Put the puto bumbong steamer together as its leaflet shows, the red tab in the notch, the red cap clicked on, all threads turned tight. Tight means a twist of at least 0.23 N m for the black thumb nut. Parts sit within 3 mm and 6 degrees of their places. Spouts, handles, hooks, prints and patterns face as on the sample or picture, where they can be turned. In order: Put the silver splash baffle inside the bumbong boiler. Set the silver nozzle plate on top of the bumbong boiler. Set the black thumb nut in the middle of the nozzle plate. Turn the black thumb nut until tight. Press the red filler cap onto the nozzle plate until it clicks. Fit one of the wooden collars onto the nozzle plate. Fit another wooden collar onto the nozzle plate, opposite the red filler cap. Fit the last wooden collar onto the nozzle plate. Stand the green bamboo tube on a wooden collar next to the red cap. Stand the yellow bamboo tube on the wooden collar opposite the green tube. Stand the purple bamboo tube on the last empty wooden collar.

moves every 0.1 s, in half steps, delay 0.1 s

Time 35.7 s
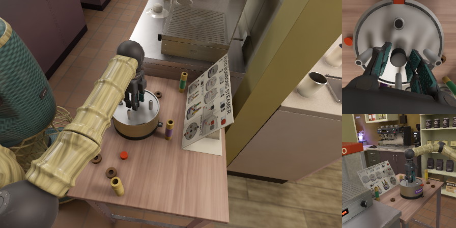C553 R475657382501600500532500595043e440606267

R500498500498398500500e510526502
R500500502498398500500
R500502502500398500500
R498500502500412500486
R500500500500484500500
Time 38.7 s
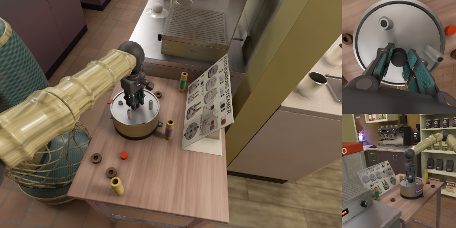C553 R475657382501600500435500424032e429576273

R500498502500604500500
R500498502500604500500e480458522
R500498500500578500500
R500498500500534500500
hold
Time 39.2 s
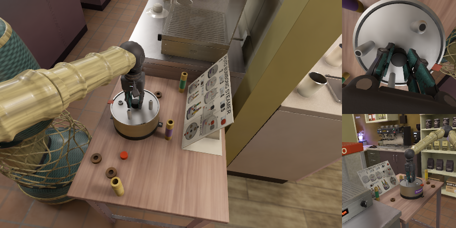C553 R475657382500600500400500508032e424565279

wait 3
R500496500
hold
hold
R498496500500456500512
R498496500500410500500e518540478
R500498500500396500500
R500502502500396500500
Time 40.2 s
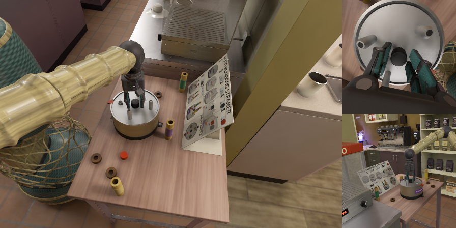C553 R475656382501600500403501475044e425568276

R500500502500394500500e520544482
R498500500500396500500
R500502500500396498500
R500502500500396500500e516540488
R500500502498396500500
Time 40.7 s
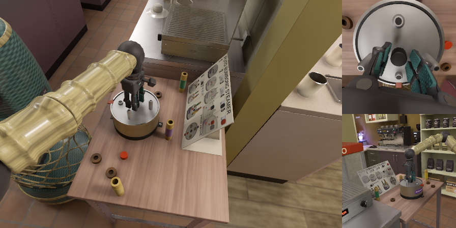C553 R475656382501600500468501405044e430579272

R500500502500396500500
R500498500500396500500e514538488
R500500500500396500500
R500502500500394500500
R500500502500396500500e512532496
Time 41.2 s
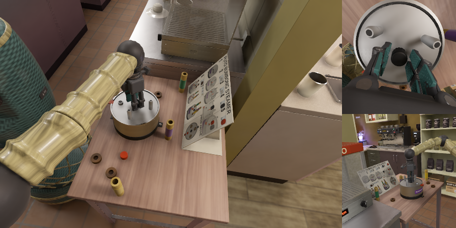C553 R475656382501600500563500422044e434590269

R498500502498396500500
R500500500500396500500
R500500500500396500500e510532494
R500500502500396500500
R500502502498396500500
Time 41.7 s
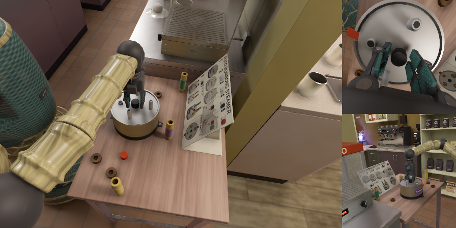C553 R475656382501600500599499511044e437598267

R500500500498396500500e510530496
R498498500500396500500
R500502500500396500500
R500500502500396500500
R498500502498400500500e510528500
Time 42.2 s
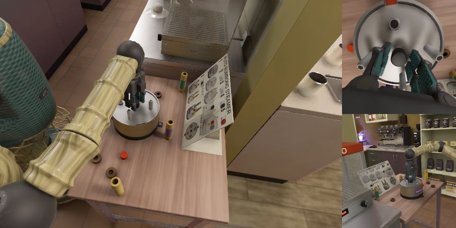C553 R475656382501600500544499590044e439605267

R500500500498402500500
R500500500500400500500
R500498500500400500500
R500500502500404500485e508524502
R500502502500462500500
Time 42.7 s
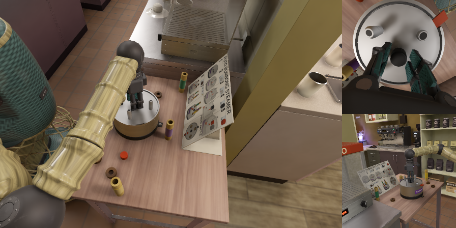C553 R475656382501600500452500588044e441611267

R500500500500542500500
R498500502500588500500e496482502
R498500502500600500500
R498500502500602500500
R498500502500602500500e494478502
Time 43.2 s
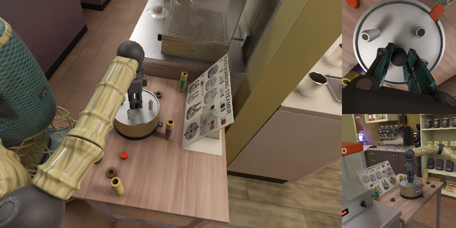C553 R475656382501600500473500596032e441610267

R498500502500600500500
R498500502502600500500
R498500502502602500500
R498500502500604500500e494480502
R498500502502604500500
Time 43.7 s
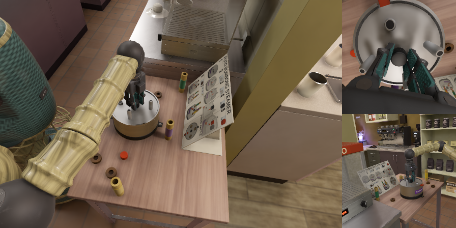C553 R475657382501600500571499571032e439603267

R498500502502606500500
R498500502500606500500
R498500502500604500500e490472504
R498500502500604500500
R500500502500606500500
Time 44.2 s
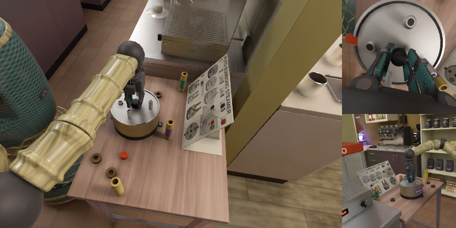C553 R475657382501600500599499489032e436596268

R500500502500606500500e490470506
R500500502500604500500
R500500502500604500500
R500500502500606498500e488468508
R500500502500604500500
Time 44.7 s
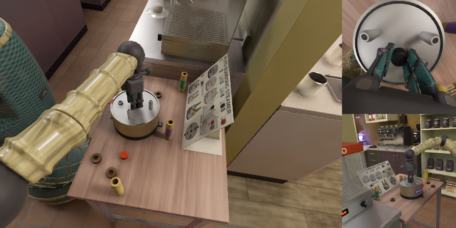C553 R475657382500600500534500406032e433586270

R500500502500604500500
R500500502500604498500
R500498502500606498500e484464512
R500498502500606500500
R500498500502604500500
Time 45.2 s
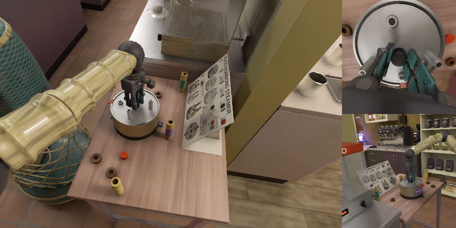C553 R475657382501600500439500421032e429577273

R500498502500604498500e482458518
R500498502500604500500
R500498500500588500500
R500498500500548500500
hold
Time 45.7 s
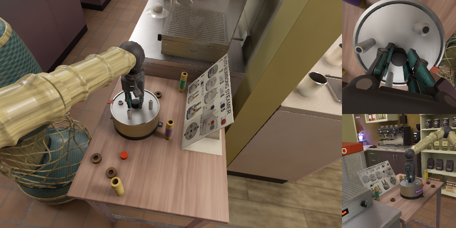C553 R475657382500600500400500504032e424566278

hold
R500498502498458500512
R500498502498416500500e518538480
R500498500500402500500
R500502500500402500500
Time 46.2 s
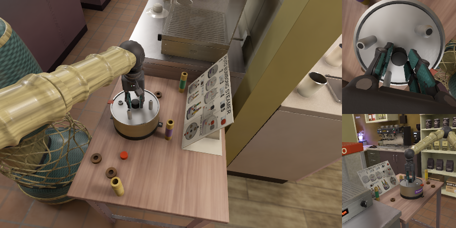C553 R475657382501600500402501479044e426569277

R498500502500402500500
R498500502500402500500e516542482
R500500500500402500500
R500502498500402500500
R500500500500402500500
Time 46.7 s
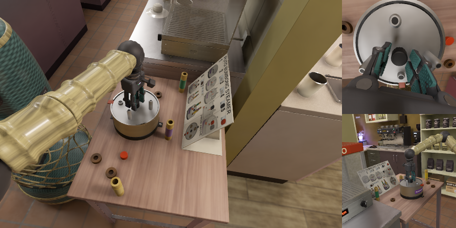C553 R475657382501600500460500409044e430580272

R500500502500402500500e516536490
R500502502500404500500
R500502500500404500500
R498498500500402500500e512534492
R500498500498402500500
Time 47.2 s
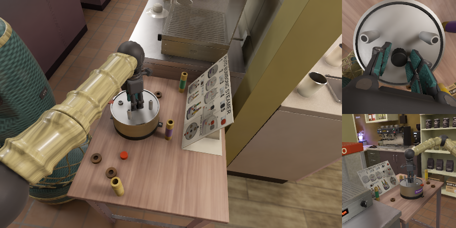C553 R475657382501600500550500413044e434588269

R500502500498402500500
R500502502500402500500e510530496
R500500502500402500500
R500500500500402500500
R500500502500404500500e510530496
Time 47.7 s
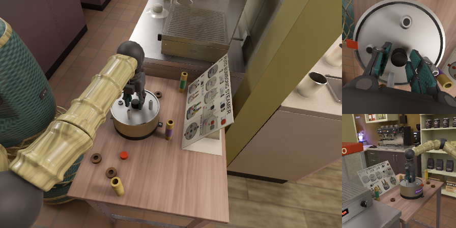C553 R475657382501600500599499489044e437597268

R498500502500404500500
R500500500498402500500
R500498500498402500500e510526498
R500500500500404500500
R500502500500402500500
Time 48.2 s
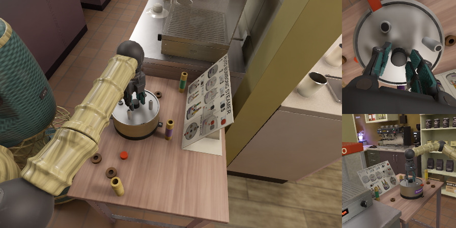C553 R475656382501600500568499574044e439604267

R498500500500402500500
R500498502498402500500e510526502
R500500502498402500500
R500502500500404500500
R500500500500404500500
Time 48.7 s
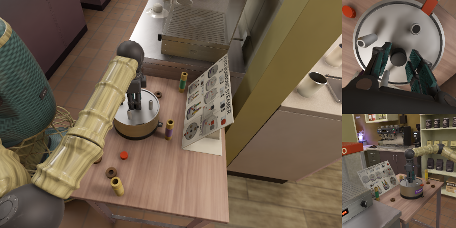C553 R475657382501600500480500598044e441611267

R500500502498416500485e508520502
R500500502500486500500
R500500500500562500500
R498498500500594500500
R500498502500598500500e494480500
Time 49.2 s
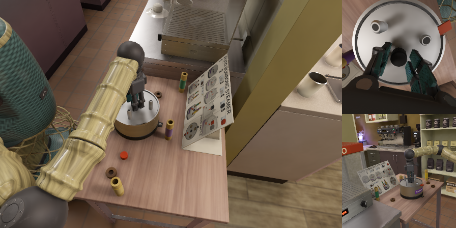C553 R475657382501600500452500588044e442612267

R500500502500600500500
R500500502502600500500
R500500502502600500500e492480498
R500500502500600500500
R500500502500600500500
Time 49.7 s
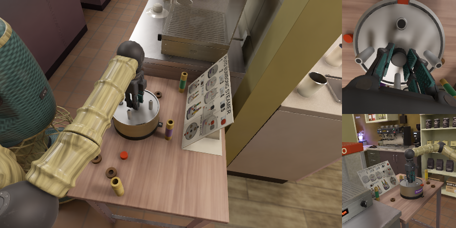C553 R475657382501600500544500590032e440606267

R500500502502602500500e492480500
R500500502502604500500
R500500502500604500500
R500500502500606500500e490474502
R498500502500604500500
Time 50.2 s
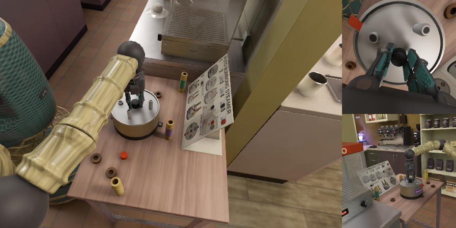C553 R475657382500600500599500513032e437598268

R498500502500604498500
R498500502500606498500e490474504
R498500502500604500500
R498500502500604500500
R498500502500606500500
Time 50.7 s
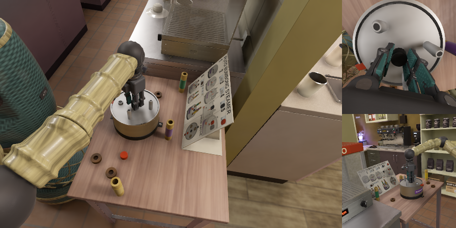C553 R475657382501600500564499423032e434591269

R498500502500606500500e488470506
R498500502500604500500
R498500502500604500500
R498500502500604500500e486464510
R498500502500604500500
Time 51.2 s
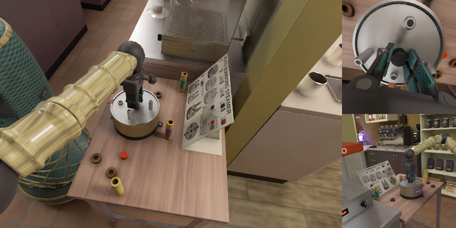C553 R475657382501600500479500402032e431581272

R498500502500604500500
R498500502500604500500e484462514
R498500502500604500500
R498500502500604500500
R500500502500578500500e484468516
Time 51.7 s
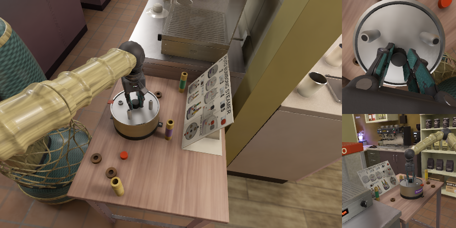C553 R475657382500600500403500474032e426570276

R500500502500534500500
hold
hold
R500500502500458500512
R500500502500416500500
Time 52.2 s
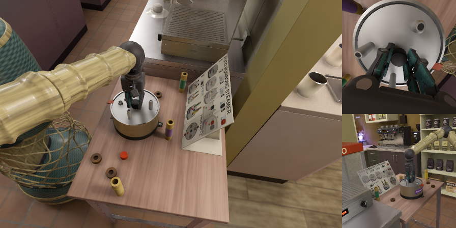C553 R475657382500600500400500509032e424566278

R498500502500402500500e520546476
R498500502500402500500
R500500500500402500500
R502500500500402500500
R500500500500402500500e516540484
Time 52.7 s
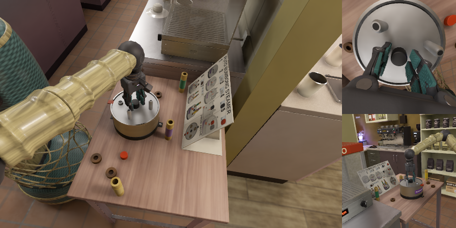C553 R475657382501600500429500429044e429576273

R500500500500402500500
R500500500500402500500
R500500502500402500500
R500500502500402500500e512536490
R500502500500404500500
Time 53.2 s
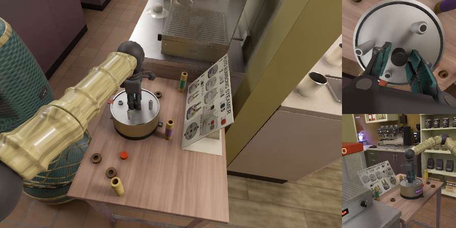C553 R475657382501600500515500401044e432585270

R500500500500404500500
R498498502500402500500e512530494
R498500502498402500500
R500502500498402500500
R500500500500402500500e510532494
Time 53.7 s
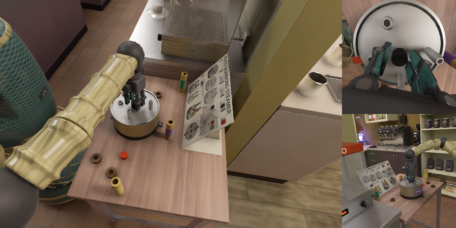C553 R475657382501600500589499453044e436594268

R500500500500402500500
R500502500500402500500
R500500502500404500500e510528498
R500500502498404500500
R500500500498402500500
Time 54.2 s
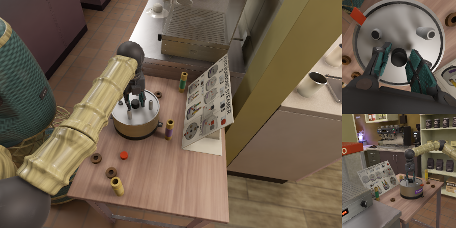C553 R475657382501600500590499544044e438602267

R498500500500402500500e508526500
R498498502500402500500
R500500500500402500500
R500500500500404500500e508526500
R500500500498402500500
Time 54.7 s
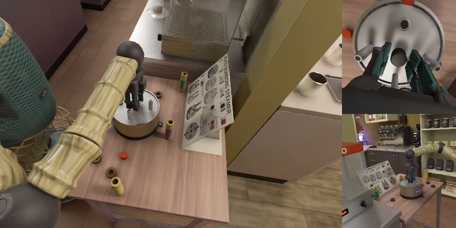C553 R475657382501600500518500598044e440608267

R500502500498402500500
R500500502500404500500e508526502
R500500502500416500485
R500500500500486500500
R500500502500562500500
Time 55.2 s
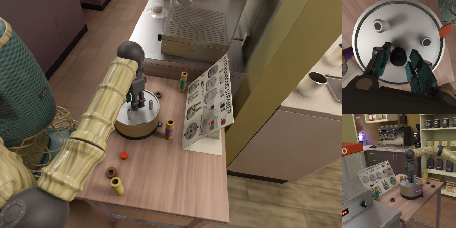C553 R475657382501600500434500575044e442615267

R498498502500594500500
R500500500500600500500e494480500
R500500500500600500500
R500500500500598500500
R498498502500600500500e494480500
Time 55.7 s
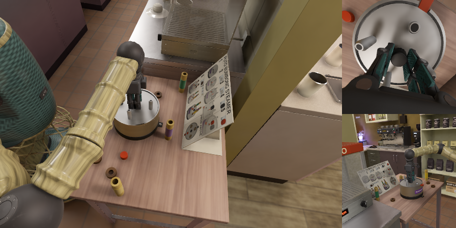C553 R475657382501600500507500600032e441609267

R500498502502600500500
R500498502502582500500
R498498502500556500500
R498498502500540500500
R498498502500534500500
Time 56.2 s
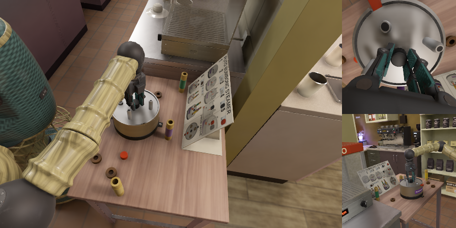C553 R475657382501600500576500564032e439603267

R498498502500532500500
R498498502500532500500e500498502
R498498502500550500500
R498498502500578500500
R498498502500598500500
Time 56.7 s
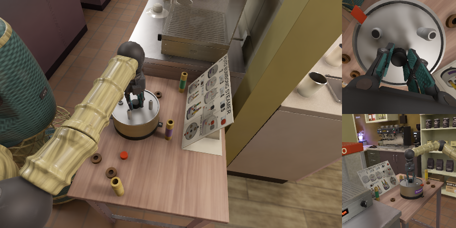C553 R475657382501600500595499532031e438601267

R498498502502604500500e490476502
R498498502500604500500
R498498502500604500500
R498498502500606500500e490472504
R498498502500604500500
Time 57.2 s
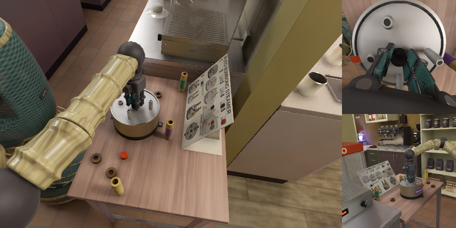C553 R475657382500600500580500440031e435593268

R498498502500604500500
R498498502500604500500e486466508
R498498502500606500500
R498498502500606500500e486466510
R498498502500604500500
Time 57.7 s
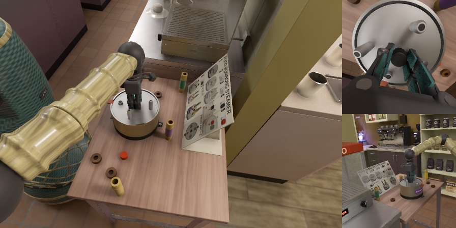C553 R475657382500600500492500400031e432584271

R498498502500604500500
R498498502500606500500e486462514
R500498502500604500500
R500498502500604500500
R500498502500604500500e482460520
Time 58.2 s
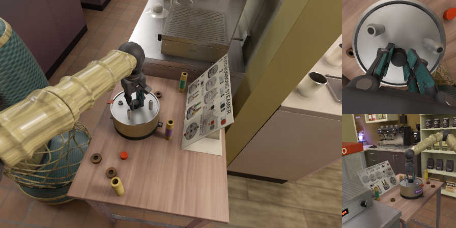C553 R475657382500600500411500454031e428573274

R500498502500580500500
R500498502500538500500
hold
hold
R500498502500458500512
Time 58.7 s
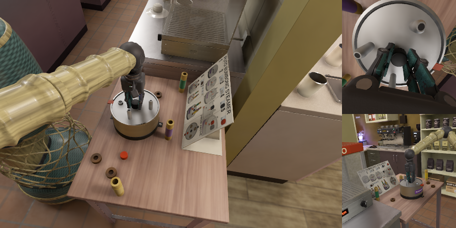C553 R475657382501600500400501509031e425567278

R500498502500416500500
R500498500500402500500e518544478
R500500500500400500500
R498502500500402500500
R500500502500402500500e516538484
